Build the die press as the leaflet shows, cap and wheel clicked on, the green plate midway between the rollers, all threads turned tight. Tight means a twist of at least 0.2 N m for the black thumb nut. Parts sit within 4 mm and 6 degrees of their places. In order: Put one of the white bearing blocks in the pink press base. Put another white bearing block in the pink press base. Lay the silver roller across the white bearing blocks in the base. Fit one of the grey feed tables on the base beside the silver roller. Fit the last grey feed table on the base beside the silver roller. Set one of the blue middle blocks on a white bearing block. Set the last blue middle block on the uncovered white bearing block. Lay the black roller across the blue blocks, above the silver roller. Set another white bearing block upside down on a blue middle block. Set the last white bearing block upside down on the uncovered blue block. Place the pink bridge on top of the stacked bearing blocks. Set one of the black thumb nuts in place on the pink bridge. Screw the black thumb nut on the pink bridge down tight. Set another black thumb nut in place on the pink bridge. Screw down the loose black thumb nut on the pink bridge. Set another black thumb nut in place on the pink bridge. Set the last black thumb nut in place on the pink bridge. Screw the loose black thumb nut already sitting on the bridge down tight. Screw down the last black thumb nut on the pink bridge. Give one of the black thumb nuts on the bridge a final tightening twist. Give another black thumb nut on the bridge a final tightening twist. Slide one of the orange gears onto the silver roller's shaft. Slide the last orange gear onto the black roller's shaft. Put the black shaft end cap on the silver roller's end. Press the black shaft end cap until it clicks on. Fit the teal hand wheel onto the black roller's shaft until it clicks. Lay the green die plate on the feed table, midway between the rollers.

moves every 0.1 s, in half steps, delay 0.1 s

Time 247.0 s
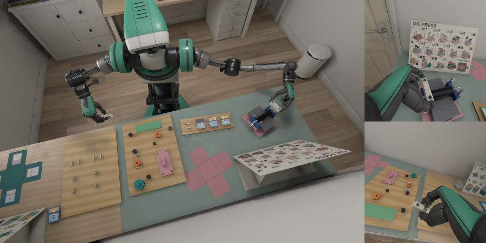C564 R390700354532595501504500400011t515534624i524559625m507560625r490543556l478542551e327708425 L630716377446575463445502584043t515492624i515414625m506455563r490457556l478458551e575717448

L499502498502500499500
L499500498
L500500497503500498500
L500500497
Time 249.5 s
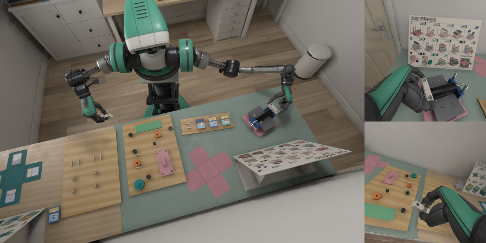C564 R390700353532595501504500400011t515534624i524560625m507560625r490543556l478542551e327708425 L630723376448578465446502584043t515493624i515414625m506455563r490457556l478458551e574721448

L500516500t502477498i502523498
Lt501492500i501508500
Lt500501500i500499500
L500502500i500499500
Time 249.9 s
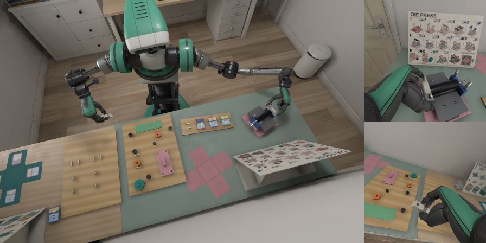C564 R390700353532595501504500400011t515534624i524560625m507560625r490543556l478542551e327708425 L630727376449578465446503584043t515493624i515414625m506455563r490457556l478458551e573723448

Lt499501500i499498500
Lt499502500i499498500
Lt500506500i500495500m500501502r500501501l500501501
Lt500506500i500494500m500501505r500502504
Li501496500m500502507l500501504
Lt500501500m500501507r500501507l501501503
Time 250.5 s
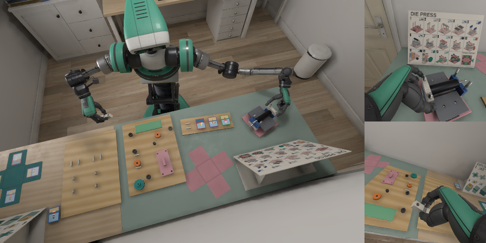C564 R390700353532595501504500400011t515534624i524560625m507560625r490543556l478542551e327708425 L630727376449578465446502584051t515498624i514408625m506455564r490458557l478459551e573723448

Lm500500506l501501506
Lr500500504
Lr500500502l500500503
Lm500500501r500500502l500500502
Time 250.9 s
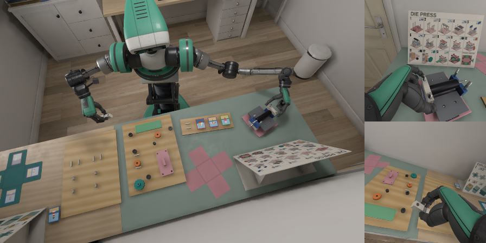C564 R390700353532595501504500400011t515534624i524560625m507560625r490543556l478542551e327708425 L630727376449578465446502584054t515501624i515406625m506457572r490459564l479461556e573723448

hold
R502498499
R514496495499500496500 L504494502
R530492490499498488500 L506486505t500502500i500498500
R551486482497498480500 L508468507501500502500
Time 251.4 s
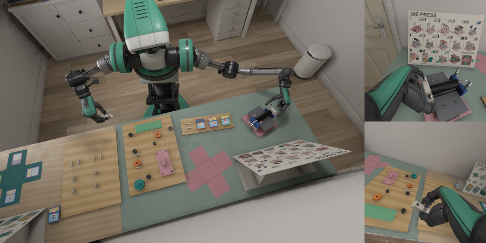C564 R391700353533594501504499400011t515534624i524560625m507560625r490543556l478542551e328709424 L630727376449578465446502584054t515501624i515406625m506456574r490459566l479461559e573723448

R573482474496498471500 L504450505502498503500t500502500i500498500
R586480469497496465500 L489430496505496506500
R591478468495496464500 L471418484507494512500
R592478467495496464500 L458410477506494515500
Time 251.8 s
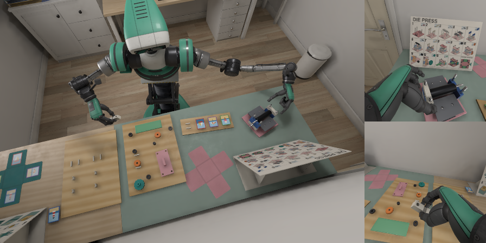C564 R404697349548588499505497400011t515534624i524560625m507560625r490543556l478542551e334714415 L630719377448578466445500584058t515503624i515404625m506456574r490459566l479461559e575717448

R592478467495498464500 L451408474506494515500
R594478465494498462500 L450406472506494515500e512440509
R594478465494496462500 L450404472507494517500e509418526
R592480467494496462500 L451404477507492517500
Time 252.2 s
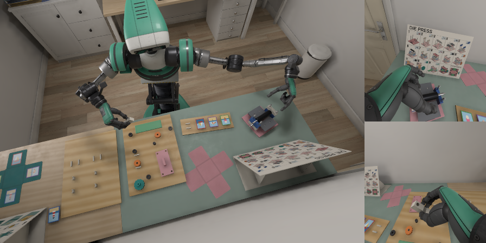C564 R427691340572570499507492401011t515534624i524560625m507560625r490543556l478542551e344720404 L619697371440573468442488581058t515503624i515403625m506456574r490459566l479461559e577706448

R592480467496498461500 L452408478507490517500e495374546
R592480467496498461500 L448416474506490518500e487390520
R595480467495498464500 L438428464507492520500
R597484463495498464500 L426454458508490524500
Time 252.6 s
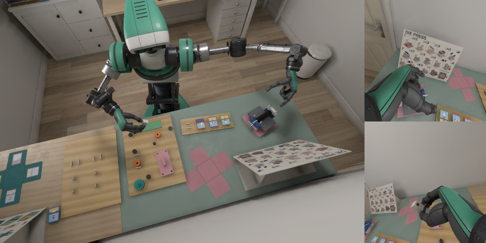C564 R448685333588547500507486401011t515534624i524560625m507560625r490543556l478542551e358727397 L607678366433568469440475576058t515503624i515403625m506456574r490459566l479461559e577682456

R597480463494498462500 L415474453510490527500
R595482464496498461500 L410490452513490530500
R595480467494498462500 L405496453514488529500
R597482466495498464500e575504487 L404500451514488529500
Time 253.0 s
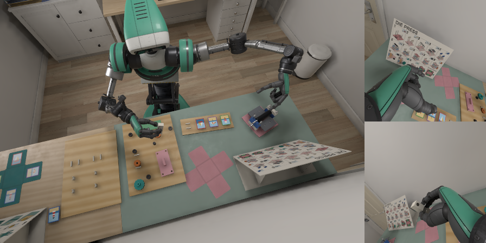C564 R470681325598521501505482402011t515534624i524560625m507560625r490543556l478542551e375733391 L589672356423556469441457569058t515503624i515403625m506456574r490459566l479461559e575675454

R595482464497498462500t501519493m499491496e559482482 L404500451513488530500
R588482465495498464500e559478482 L404500451513488530500
R581486468495498466500e568484487 L403502453514488529500
R562488476497500475500e560486493 L402502451514488529500
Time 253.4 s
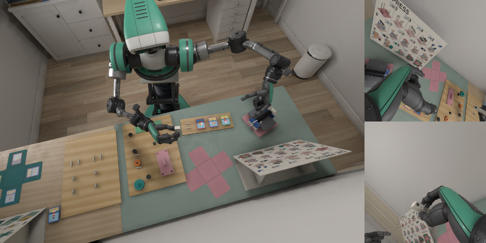C564 R490675318600494504503478403011t515534624i524560625m507560625r490543556l478542551e390731387 L568672346415542467447438558058t515503624i515403625m506456574r490459566l479461559e573671452

R540492483498502484500 L403500450513488530500
R517496490 L403500453513488530500
R504500495500500497500 L403502453514488529500e486484468
L402502451514486529500e489494461
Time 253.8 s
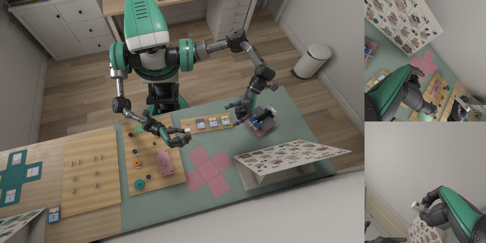C564 R500673314598482505500476403011t515534624i524560625m507560625r490543556l478542551e399728386 L549672337411529464456423547058t515503624i515403625m506456574r490459566l479461559e570665447

L403502450513486530500e491502457
R500500500 L407502455511488529500e489502456
L415500459510490527500e489504458
L435498469508492521500e493508463
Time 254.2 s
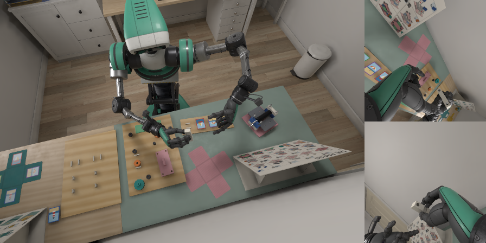C564 R500673314598481505500476403011t515534624i524560625m507560625r490543556l478542551e399728386 L525672325411512457472410532058t515503624i515403625m506456574r490459566l479461559e567664438

L459498478505494514500e495508474
L482498489e499506488
L496500498500500503500
hold
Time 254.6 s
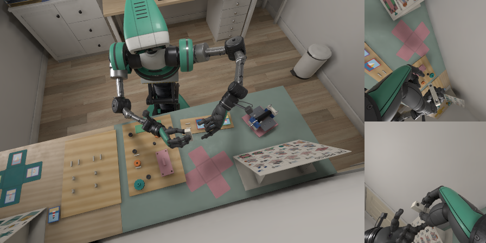C564 R500673314598481505500476403011t515534624i524560625m507560625r490543556l478542551e399728386 L515672320412505454481406527058t515503624i515403625m506456574r490459566l479461559e566665432

L501498502500500500500
hold
hold
L485500496
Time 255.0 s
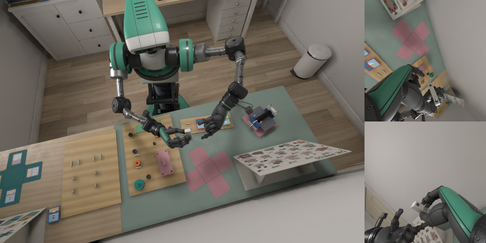C564 R500673314598481505500476403011t515534624i524560625m507560625r490543556l478542551e399728386 L515672320411504454481405527058t515503624i515403625m506456574r490459566l479461559e566665432

L470500493500498500500
Rt503518494i498489496m499490496 L454500489501498502500
L448500486
L459502488
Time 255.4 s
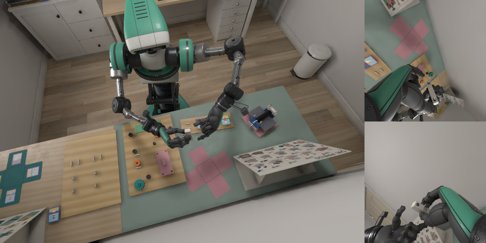C564 R500673314598481505500476403011t515534624i524560625m507560625r490543556l478542551e399728386 L509672319412504453482405526058t515503624i515403625m506456574r490459566l479461559e564663430

L476502491t500497500i500503500e493500488
L491500494t500495500i500505500
L498498497t500495500i500505500
L497498500t500495500i500505500
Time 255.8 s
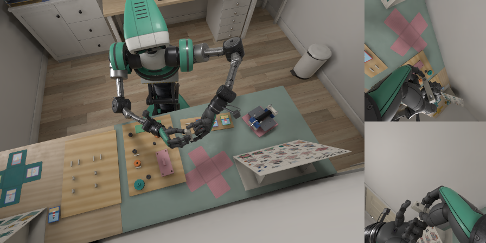C564 R500673314598481505500476403011t515534624i524559625m506560625r490543556l478542551e399728386 L503673316412504453482405526054t515500624i515406625m506456574r490459566l479461559e562662427

Lt500495500i500505500
Lt500495500i500505500
Lt500495500i500505500
Lt500499500i500502500
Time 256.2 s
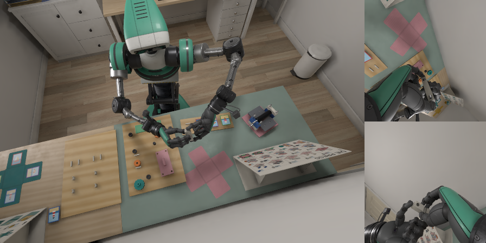C564 R500673314598481505500476403011t515534624i524559625m506559625r490543556l478542551e399728386 L503673316412504453482405526045t515494624i515412625m506456574r490459566l479461559e562662427

Lt501489500i501512500m500500499r500500499l500500499
Lt501477498i501523498m500500497r500500497l500500497
Lt501470496i502530496l501500497
Lm500500497r500500497
Rt502520493m499492497 Lt502469495i503531495m500500497r500500497l501499498
Lm500500497l500499498
Lm500500497r500500497l500500498
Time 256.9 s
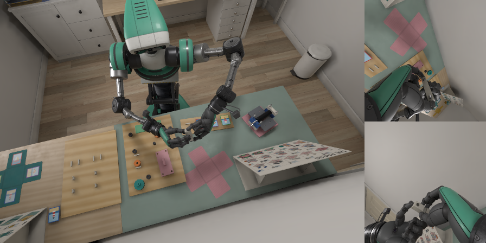C564 R500673314598481505500476403011t515534624i524559625m506559625r490543556l478542551e399728386 L503673316412504453482405526042t515492624i515413625m506456570r490459562l479460556e562662427

Rt501510497i499495498m500496498 Lm500500497r500500497l500500498
Rt501500500i500499500m501500500
Rt500499500i500501500m500501500 Lm500500497r500499497l500499498
Rt500499500i500502500m500502500
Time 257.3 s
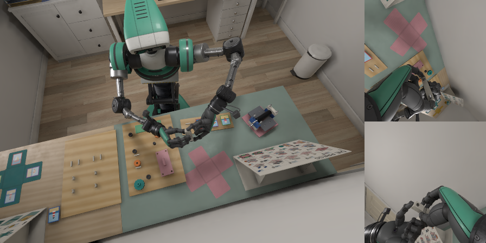C564 R500673314598481505500476403014t515532625i524560626m506561625r490543556l478542551e399728386 L503673316412504453482405526042t515492624i515413625m506456566r490459558l479460553e562662427

Rt500499500i500502500m500502500
Rt500498500i500503500m500503500 Lm500499498r499499499l500499499
Rt500493500i500507500m500506500r500499504l500499503
Rt500494500
Rt500496500r500498507l501498506
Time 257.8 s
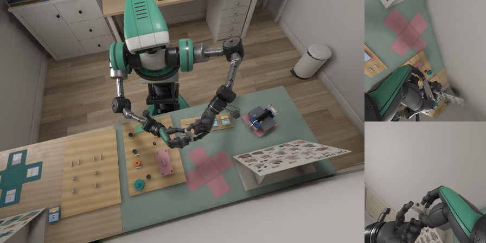C564 R500673314598481505500476403023t515527625i524566625m506565625r490542558l478541552e399728386 L503673316412504453482405526042t515492624i515413625m506455563r490458557l478458551e562662427

hold
Rr500501503l500500503
Rr500500502l500500502
Rr500500502l500500502
hold
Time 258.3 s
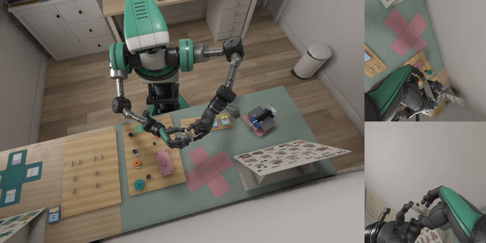C564 R500673314598481505500476403028t515525625i524568625m506568625r490541564l478540558e399728386 L503673316412504453482405526042t515492624i515413625m506455563r490458557l478458551e562662427

hold
Rr500499501 L505498504
L511498504
L524498509
R498500501 L540500513498500497500
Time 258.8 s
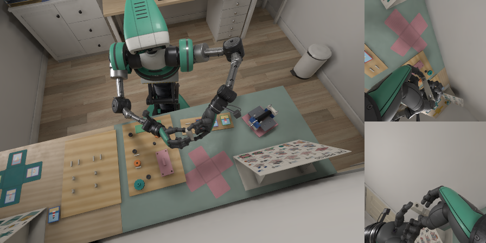C564 R500673314598481505500476403028t515525625i524568625m506568625r490541566l479539559e399728386 L504673317412504453482405526042t515492624i515413625m506455563r490458557l478458551e563663428

R493500500 L555506521496504488500
R483500497 L567514527493510480500
R464504495501500502500 L573522531491512474500
R445508496502500506500 L574528532490514470500
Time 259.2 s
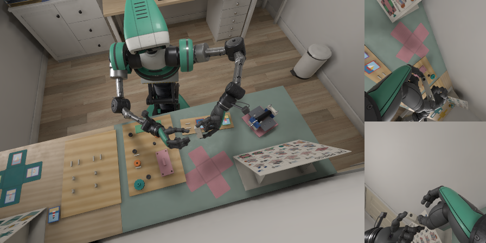C564 R499673313598481505500476403028t515525625i524568625m506568625r490540566l479539559e397728386 L515674321411509456475408530042t515492624i515413625m506455563r490458557l478458551e566666432

R426512505501502514500 L574530532491516467500
R416514517502502523500e414502511 L574530532491516467500
R410514529504502532500e402492515 L572528534491516467500
R407516536505502536500e398482521 L572528534491514467500
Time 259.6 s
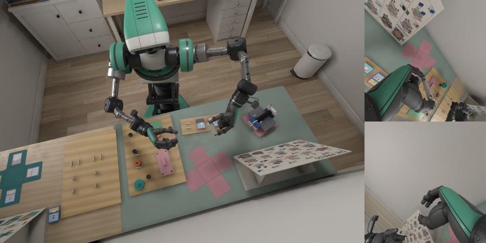C564 R484676314600491503501478403028t515525625i524568625m506568625r490540566l479539559e383729387 L532681328411527464459418540042t515492624i515413625m506455563r490458557l478458551e571671438

R408518541504502539500 L573530535489514468500
R408518541504502539500 L573530535489516468500t501470495r500499499
R408516541504502539500 L572530534491516467500
R408516541504502539500 L572530534491514467500
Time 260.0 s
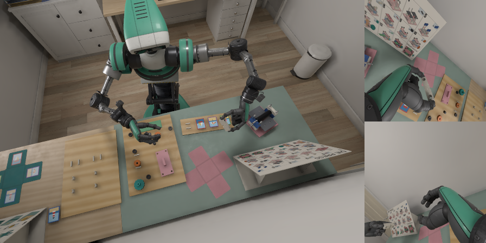C564 R464681322598519500504482402028t515525625i524568625m506568625r490540566l479539559e362724393 L548688335415545471447434552042t515492624i515413625m506455563r490458556l478458551e575678444

R410518539504502539500 L572530534491514467500
R410518539504502539500 L571530535489516468500
R410518539504502539500 L571530535489516468500
R410518539504502539500 L571532535491516467500
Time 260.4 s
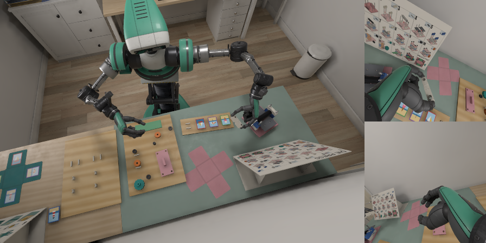C564 R447686330591542499505486401028t515525625i524568625m506568625r490540566l479539559e346717401 L562694342424561476440450562042t514492624i515413625m506455563r490457556l478458551e577687450

R410518539504504539500e448458548 L571532535491516467500
R411518538504504539500 L571530535491514467500
R411518538506502538500 L571530535489514468500
R411518538507502540500 L571532535490516470500
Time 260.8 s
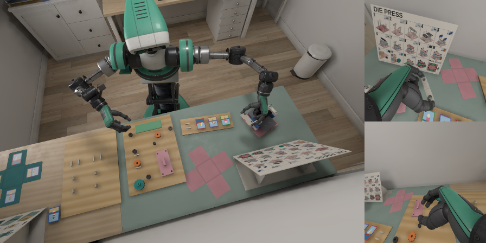C564 R427691338575566498505490401028t515525625i524568625m506568625r490540566l479539559e335709412 L579702349438575478438470573042t514492624i515413625m506455563r490457556l478458551e578698454

R411520538505502541500 L569532533492516469500e496544518
R411520538504502539500 L567532533492514469500
R416518537505502536500 L556532528493512473500
R423516534505502534500 L541530522493510480500
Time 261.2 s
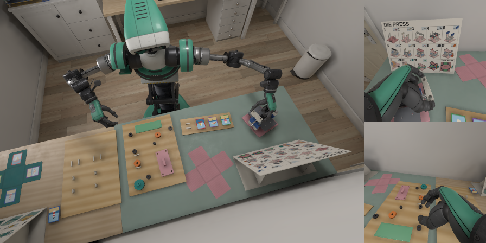C564 R405697347550587499505496400028t515525625i524568625m506568625r490540566l479539559e328703423 L597710357456587478443492582042t514492624i515413625m506455563r490457556l478458551e578709457

R442514526505502526500 L524524512496506488500
R460510517503502518500 L511516504t503470496i503532495
R480504507502500509500 L503508500
R493500500501500504500
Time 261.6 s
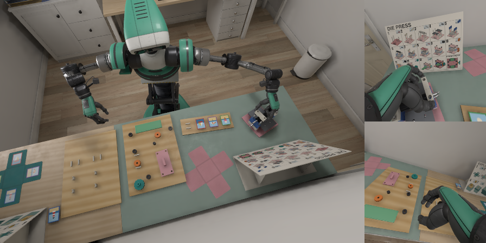C564 R391700353533595501503500400028t515525625i524568625m506568625r490540566l479539559e324700431 L603715360464590477447501585042t514492624i515413625m506455563r490457556l478458551e577714459

hold
R500500500
L500498500499500498500
hold
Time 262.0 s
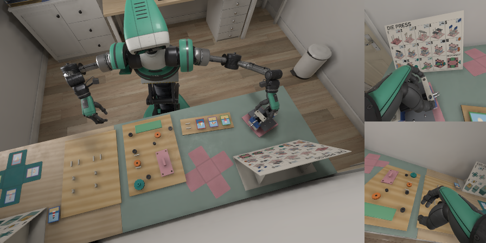C564 R390701353531595501503500400028t515525625i524568625m506568625r490540566l479539559e325700431 L603715360464590477447500585043t514492624i515414625m506455563r490457556l478458551e576715459

hold
L497502500
L495504496501502502500
L495504496501504502500
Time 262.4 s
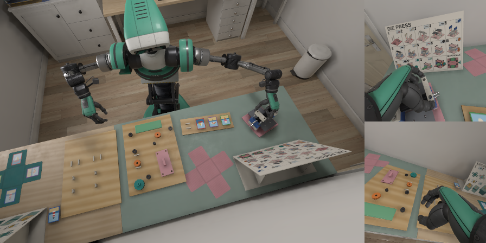C564 R390701354531595501503500400028t515525625i524568625m506568625r490540566l479539559e324700431 L603716360465591476447501585043t514492624i515414625m506455563r490457556l478458551e576715459

L495502496
L498500497500502500500
hold
hold
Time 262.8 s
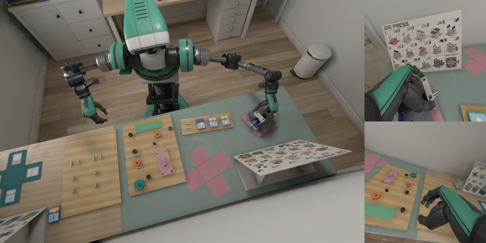C564 R390701354531595501503500400028t515525625i524568625m506568625r490540566l479539559e324700431 L602716359464590478448500586043t515492624i515414625m506455563r490457556l478458551e577714459

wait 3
L498500501
Lt504469495i502531495
L498502501500500497500
L500502500
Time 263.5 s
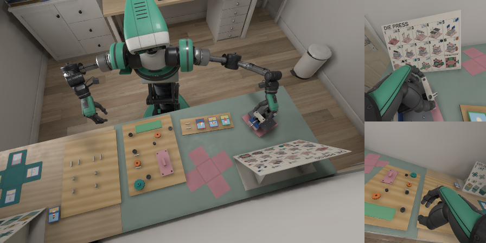C564 R390701354531595501503500400028t515525625i524568625m506568625r490540566l479539559e324700431 L602716359464590478449500586043t515492624i515414625m506455563r490457556l478458551e577714459

L500504500
L500506500
L500508500
L501510502t500470495
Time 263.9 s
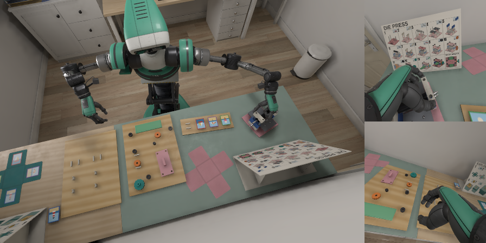C564 R390701354531595501503500400028t515525625i524568625m506568625r490540566l479539559e324700431 L602717359465591478449501586043t517492624i514414625m506455563r490457556l478458551e576715459

L501512502
L501514502
hold
L501514502t497470495
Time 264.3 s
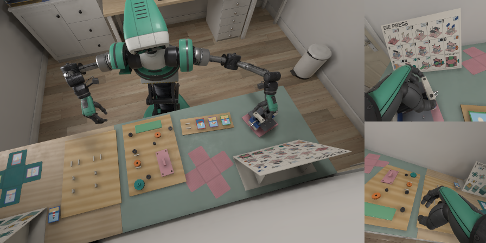C564 R390701354531595501503500400028t515525625i524568625m506568625r490540566l479539559e324700431 L602718359465591477449501586042t519492624i514413625m506455563r490457556l478458551e576716459

hold
hold
Lt496471495
hold
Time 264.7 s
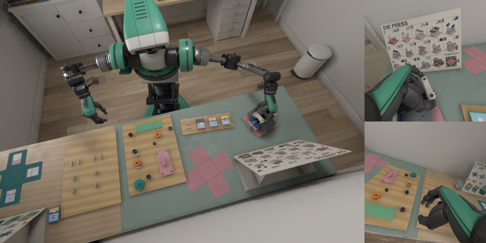C564 R390701354531595501503500400028t515525625i524568625m506568625r490540566l479539559e324700431 L602718359465591478449501586042t519492624i515413625m506455563r490457556l478458551e576716459

hold
L501518502t495471495
L502524503501502502500
L504534505501506502500
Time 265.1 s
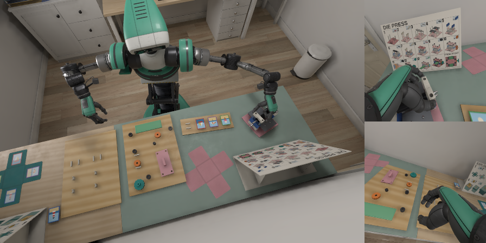C564 R390701354531595501503500400028t515525625i524568625m506568625r490540566l479539559e324700431 L602719359465591478449501586042t515492624i515413625m506455563r490457556l478458551e576716459

L502528503501506502500
L501526504501506502500
L502532506503506500500
L504536505
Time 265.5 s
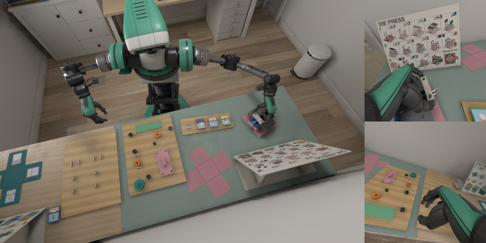C564 R389701354531595501503500400028t515525625i524568625m506568625r490540566l479539559e325700431 L602723359463590479452501588042t515491624i515413625m506455563r490457556l478458551e576718460

L502536503t499479498i503525498
L501530502t499493500i501509500
Lt499501500i499500500
Lt499502500i499499500
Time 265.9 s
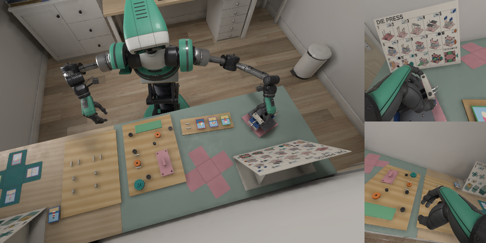C564 R390701354531595501503500400028t515525625i524568625m506568625r490540566l479539559e324700431 L602726360463591480453501588043t516491624i516411625m506455563r490457556l478458551e575719460

Lt499503500i499498500
Lt500503500i500497500
Lt500508500i500494500m500501503r500501502l500501502
Lt500508500i500493500m500501507r500501504l501502503
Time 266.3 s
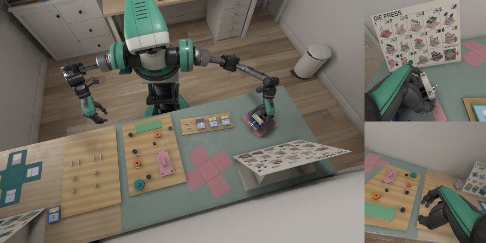C564 R390701354531595501503500400028t515525625i524568625m506568625r490540566l479539559e325700431 L602728360463591481453499588047t515494624i515409625m506455563r490457556l478458551e575720460

Lm500502507r500503505l501502505
Lt500502500i500499500m500501507r500501506l500501503
Li500503500m500500505r500500504
Lr500499503l500500502
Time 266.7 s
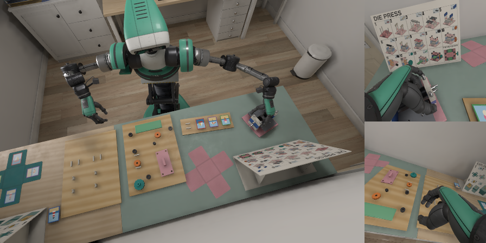C564 R390701354531595501503500400028t515525625i524568625m506568625r490540566l479539559e324700431 L602728360463591481453499589055t515501624i515403625m506457571r490460562l478460556e575720460

Lm500499502r500500502
Lr500500502
Ll500500502
L501498502r500501501
L504490502
L508478504l501500501
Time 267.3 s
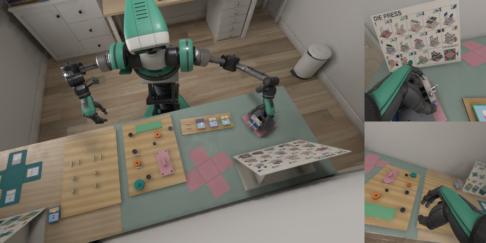C564 R390701354531595501503500400028t515525625i524568625m506568625r490540566l479539559e324700431 L602728360463591481453499589054t515501624i515406625m506456574r490459565l478461558e575719460

L512468506
L513466508
L509476506
hold
